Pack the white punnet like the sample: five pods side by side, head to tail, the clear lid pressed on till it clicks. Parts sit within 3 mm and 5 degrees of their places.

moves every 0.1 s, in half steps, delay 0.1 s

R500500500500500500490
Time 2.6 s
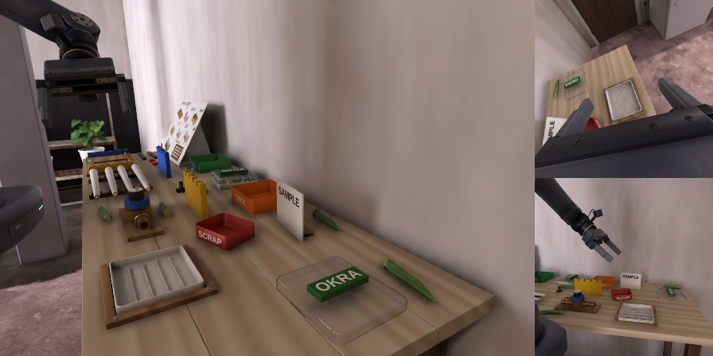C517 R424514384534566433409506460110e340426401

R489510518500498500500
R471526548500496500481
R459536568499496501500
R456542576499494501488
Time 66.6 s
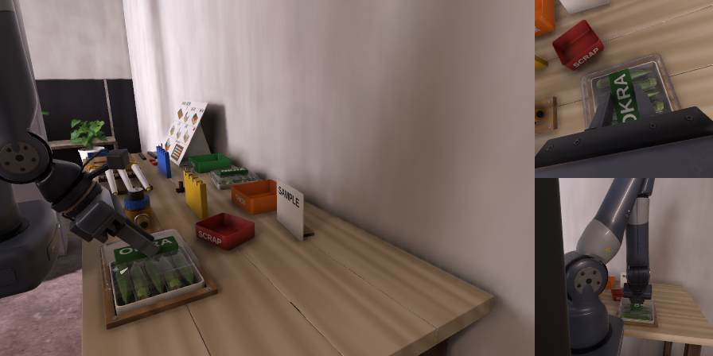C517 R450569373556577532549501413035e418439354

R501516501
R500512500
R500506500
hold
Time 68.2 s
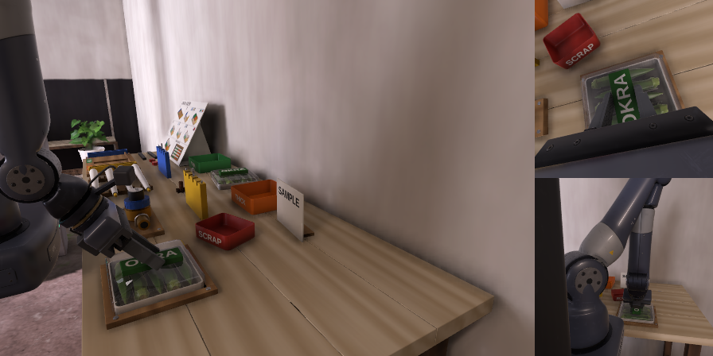C517 R451574373556577532549501413036e425444352

hold
hold
hold
R500502500
R500506500
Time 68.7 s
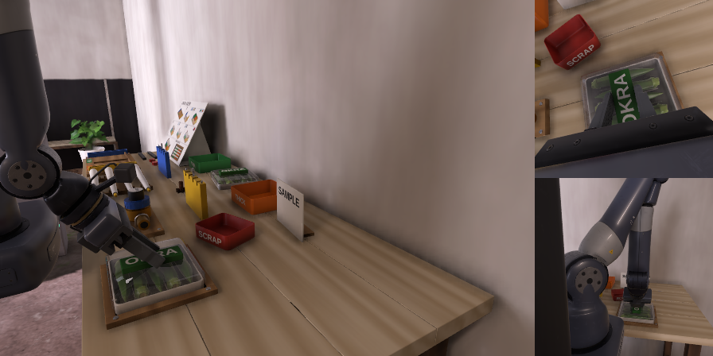C517 R451573373556577532549501413036e425444352

hold
R497502500501500499517
R497500500
hold
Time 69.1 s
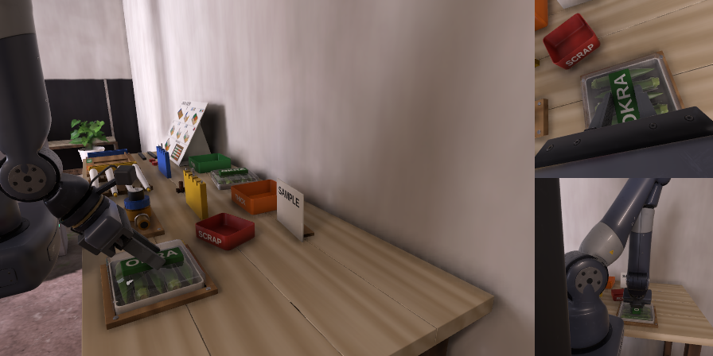C517 R450574374556576532549501413044e426445351

hold
R500496500
R499476499
R494452497500500500515
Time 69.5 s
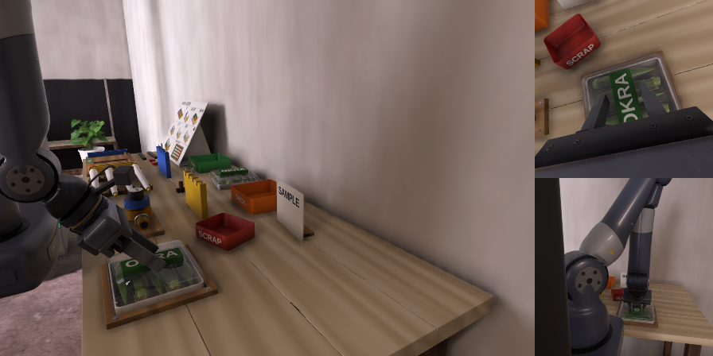C517 R450573373556576532548501413053e423443352

R486436494
R482434492499500501523
R482438489
R482446489500500500511
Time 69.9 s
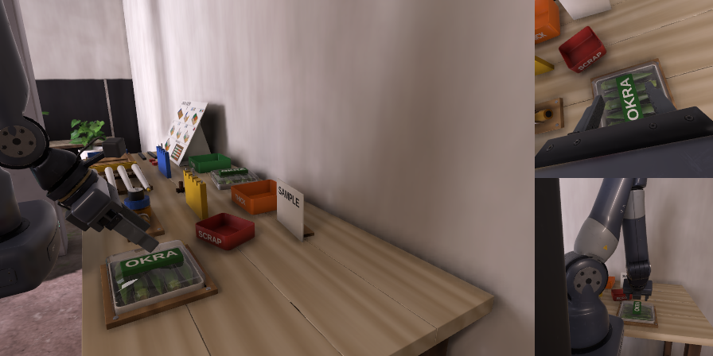C517 R448560372556577532549501413078e399430360

R485460492
R490470495
R497484497
hold
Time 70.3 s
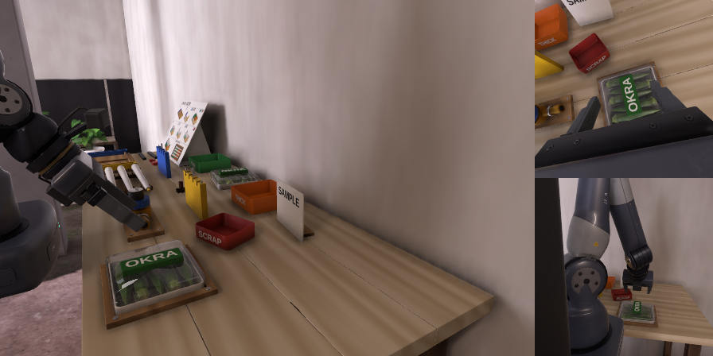C517 R445552370556576532548501412085e386427364

R500500500
hold
hold
hold
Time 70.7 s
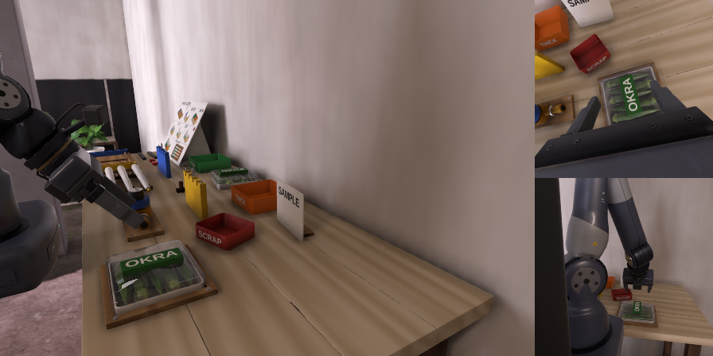C517 R445551370556576532548501413085e386427364

hold
hold
hold
hold
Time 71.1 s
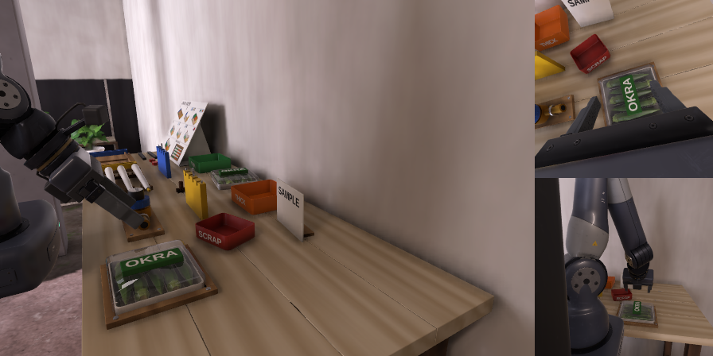C517 R445551370556576532548501413085e386427364

done
